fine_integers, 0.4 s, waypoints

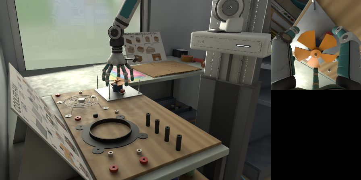R 356 -415 907, -2 0 -100, 90 -44 -1, 145, tips 0 -81 147, 77 -25 147, 47 65 147, -48 65 147, -77 -25 147. Base. Camera 1072 445 1243, -66 -67 -33, -71 70 1
35635,-41539,90674,-26534,-16619,176,14526,0,-8088,14719,7668,-2497,14655,4739,6462,14710,-4788,6518,14690,-7715,-2509,14665,0,0,0

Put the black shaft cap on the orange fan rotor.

35711,-41505,91862,-26536,-16621,175,14553,0,-8081,14724,7662,-2511,14645,4723,6439,14702,-4808,6549,14679,-7751,-2518,14659,-3,1,0
